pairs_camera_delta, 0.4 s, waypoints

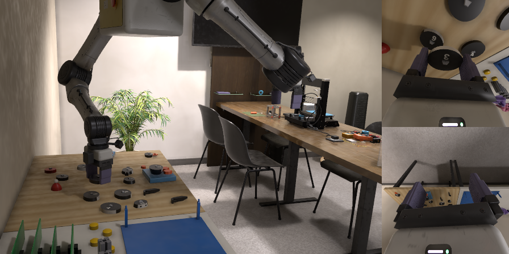R 351 -89 1323, -4 98 22, 45 21 -87, 94. L -312 168 1206, -4 98 21, 74 17 -65, 67. Base. Camera 1323, 4 -98 -22

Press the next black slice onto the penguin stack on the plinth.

R: position x=+0 y=+0 z=+0 | L: position x=+92 y=-35 z=+123 rotation rx=-0.4 ry=+13.2 rz=+2.5 grip=-10 | base forward=+0 left=+0 turn_left=+0.0
